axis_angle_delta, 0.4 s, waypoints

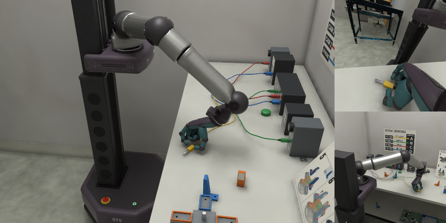R 385 -403 7, -21 -34 -92, -85 52 0, 15, tips 17 25 106, 17 68 107, 7 44 74, -10 40 66, -22 39 60. Base. Camera 478 -1340 718, -16 85 -51, 99 17 -3

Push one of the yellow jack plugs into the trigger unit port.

position: 0.0 -0.1 -0.8; rotation: -0.58 -0.32 0.75 0.1; gripper: 0.7; thumb: 0.1 0.4 0.0; index: 0.1 -0.8 0.0; middle: 0.0 0.0 0.0; ring: 0.0 0.0 0.0; little: 0.0 0.0 0.0
base: 0.0 0.0 0.0
